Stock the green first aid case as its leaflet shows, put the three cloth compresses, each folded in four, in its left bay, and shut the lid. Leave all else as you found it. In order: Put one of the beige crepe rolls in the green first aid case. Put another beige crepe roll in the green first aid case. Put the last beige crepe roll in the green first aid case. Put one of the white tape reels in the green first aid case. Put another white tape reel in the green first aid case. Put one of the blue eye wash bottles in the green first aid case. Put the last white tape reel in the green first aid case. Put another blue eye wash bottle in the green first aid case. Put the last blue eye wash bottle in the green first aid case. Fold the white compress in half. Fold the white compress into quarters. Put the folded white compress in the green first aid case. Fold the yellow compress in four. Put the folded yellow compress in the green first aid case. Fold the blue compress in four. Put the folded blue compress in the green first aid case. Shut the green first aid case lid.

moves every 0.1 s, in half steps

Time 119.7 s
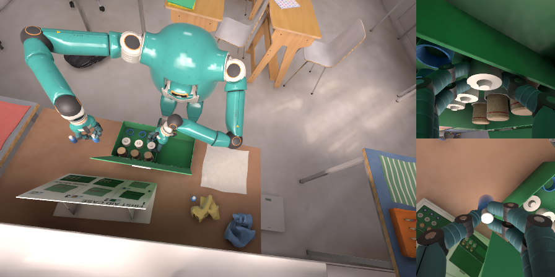C563 R409711345500600500578500562005t500488645i512510646m488509646e367647407 L469744352454587482535500407034t500526646i512474647m488474647e569707353

Lt500492498i500508498m500507499
Lt500497499i500503499m500502499
Lt500501500i500499500m500499500
Lt500502500i500498500m500498500
Lt500503500i500497500m500497500
Li500497500m500497500
Lt500502500i500497500
Li500496500m500499500
Lm500501500
Li500496501m500501500
L500498502i500495501
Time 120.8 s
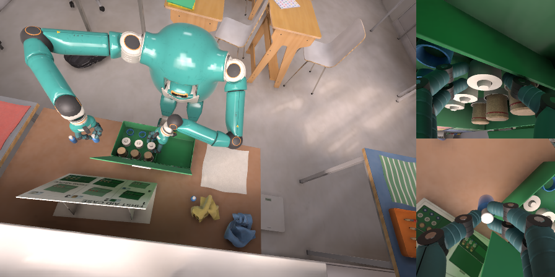C563 R409711345500600500578500562005t500488645i512510646m488509646e367647407 L469744352454587482536500407042t500530646i512472647m488471647e569707353

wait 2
Li500496500
hold
Li500496500
hold
L500500500i500496501
L502490500
L504476500i500496501
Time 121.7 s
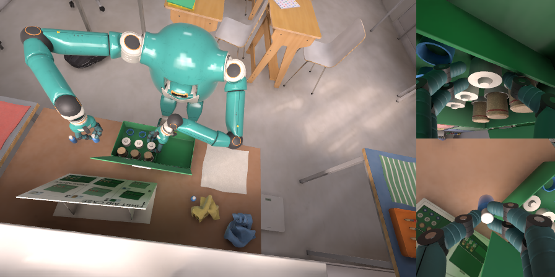C563 R409711345500600500578500562005t500488645i512510646m488509646e367647407 L469742352454587483535500406044t500530646i512467648m488471647e569707352

L510452497498502500500i500499500e504470483
L519436494500506498500i500503499e509456477
L535430486500512496500i500504499e525448477
L552436480501516492500t500495500i500505499m500505500
L564440476501520490500t500494500i500506500
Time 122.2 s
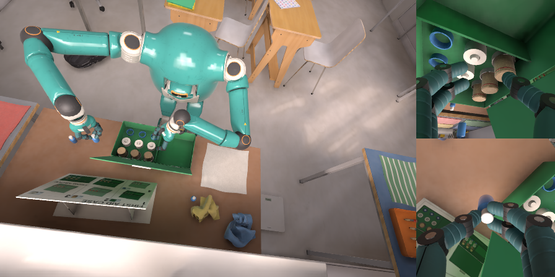C563 R409711345500600500578500562005t500488645i512510646m488509646e367647407 L479725349456589487526499403039t500528646i512471647m488473647e575695347

L570446475499524490500i500505500m500505500
L575460471497526490500i500505500
L579474468497528488500t500496499i500502499m500503499
L584484465495528489500t500500499i500502500m500501500
L586492463493526491500
